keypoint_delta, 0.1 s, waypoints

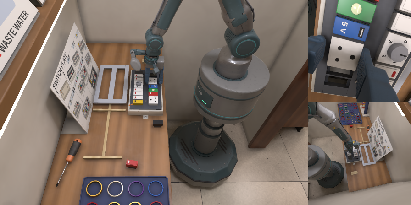R 2 822 842, -8 100 0, -100 -8 -2, 52. Base. Camera 1731, 3 76 65, 100 -4 0

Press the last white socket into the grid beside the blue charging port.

R498486500501499499501499498 B500499500
